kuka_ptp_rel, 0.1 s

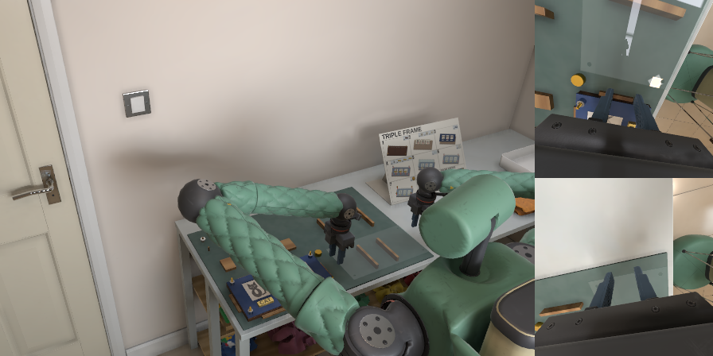R joints 93 79 -97 129 -93 86 -39, 568 -410 71, 1 0 -100, -100 1 -1, 36. L joints 107 24 -111 122 95 -70 4, 571 -44 71, 0 1 -100, -100 1 0, 36. Torso joints 498. Base. Camera -443 774 1188, 74 -40 -53, -47 -88 1

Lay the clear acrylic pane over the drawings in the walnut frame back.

R: PTP_REL {A1 -0.81, A2 -0.15, A3 -0.33, A4 -0.15, A5 -0.79, A6 -0.79, A7 0.07}
L: PTP_REL {A1 -0.74, A2 -0.26, A3 -0.45, A4 -0.18, A5 -0.93, A6 0.35, A7 0.29}
